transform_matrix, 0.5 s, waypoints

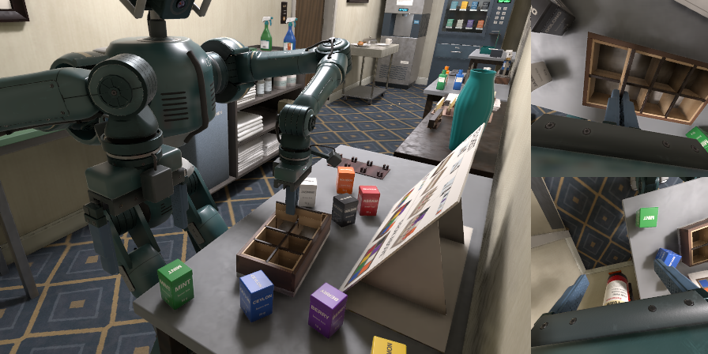R 381 -367 219, 1 0 -100, 0 100 0, 110. L 399 14 87, 0 0 -100, 13 -99 0, 3. Base. Camera 732 -622 516, -48 76 -44, 84 55 2
right matrix: -1.000 -0.001 0.008 0.381 -0.001 1.000 -0.001 -0.367 -0.008 -0.001 -1.000 0.219; gripper: 0.110
left matrix: 0.992 0.128 0.003 0.399 0.128 -0.992 -0.001 0.014 0.002 0.002 -1.000 0.087; gripper: 0.003
base: 0.000 0.000 0.000

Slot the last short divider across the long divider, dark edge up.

right matrix: -1.000 -0.001 0.008 0.382 -0.001 1.000 -0.001 -0.367 -0.008 -0.001 -1.000 0.219
left matrix: 0.992 0.127 0.002 0.399 0.127 -0.992 -0.002 0.014 0.002 0.002 -1.000 0.073; gripper: 0.000
